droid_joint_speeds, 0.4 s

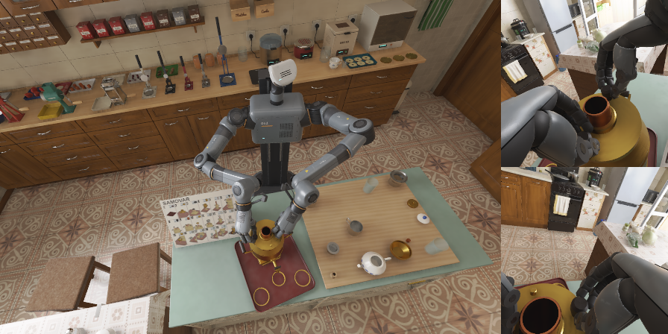R joints 54 47 -40 104 39 -83 83, 681 -131 277, 15 31 -94, 92 -40 1, 14, tips 13 32 123, 25 65 124, 6 60 123, -13 40 59. L joints 103 53 -98 98 94 -33 53, 642 -28 277, -13 -32 -94, -92 40 -1, 12, tips 23 -36 122, 25 -63 124, 6 -66 123, -13 -41 57. Torso joints 612. Base. Camera 1034 -64 1238, -60 -7 -80, -1 100 -8

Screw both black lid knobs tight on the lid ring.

[0.01, -0.01, 0.00, -0.01, 0.00, 0.00, 0.00, 1.00, -0.011, -0.029, 0.008, 0.003, 0.018, 0.005, 0.000, 0.006, 0.001, 0.000, 0.000, 0.000, 0.00, 0.00, 0.00, 0.00, 0.01, 0.00, -0.01, 1.00, 0.010, 0.036, 0.014, 0.000, -0.018, 0.006, 0.000, -0.019, 0.005, 0.000, -0.002, -0.002, 0.000, 0.000, 0.000, 0.000]
